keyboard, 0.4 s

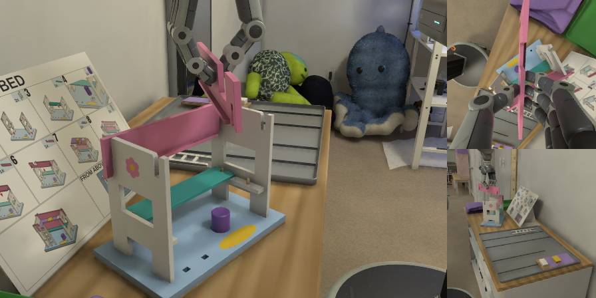R -12 121 594, -2 100 1, -98 -2 -19, 3, tips 0 -14 175, 30 12 178, 0 13 177, -30 13 178. Base. Camera 429, 0 39 92, 100 -1 0

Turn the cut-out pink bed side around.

> d6 f17 s3 e35 j2 x3
